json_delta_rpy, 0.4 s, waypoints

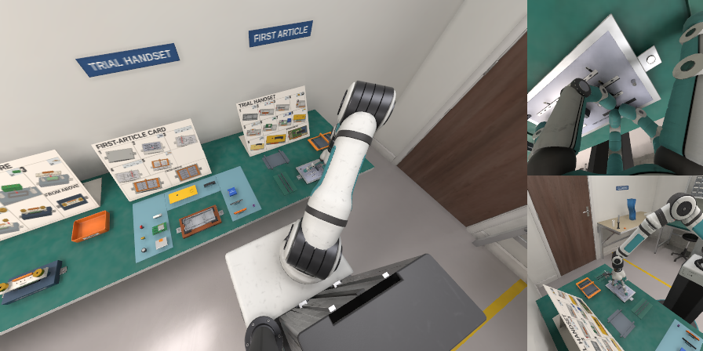R 412 -406 11, -6 3 -100, -100 -1 6, 10, tips 0 -12 130, 112 -36 129, 8 11 132, -8 11 132, -112 -36 129. Base. Camera 7 155 817, 52 -24 -82, -41 -91 0

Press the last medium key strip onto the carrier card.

{"arm": {"position": {"x": -1.8, "y": 1.6, "z": -1.3}, "rotation": {"roll": 0.2, "pitch": 0.3, "yaw": 0.0}, "grip": 0.10, "thumb": {"thumb_x": 0.0, "thumb_y": -6.7, "thumb_z": 6.4}, "index": {"index_x": -0.2, "index_y": 0.2, "index_z": 0.2}, "middle": {"middle_x": 0.6, "middle_y": 1.6, "middle_z": 2.4}, "ring": {"ring_x": 0.2, "ring_y": 0.7, "ring_z": 1.4}, "little": {"little_x": 0.3, "little_y": 0.1, "little_z": 0.3}}}
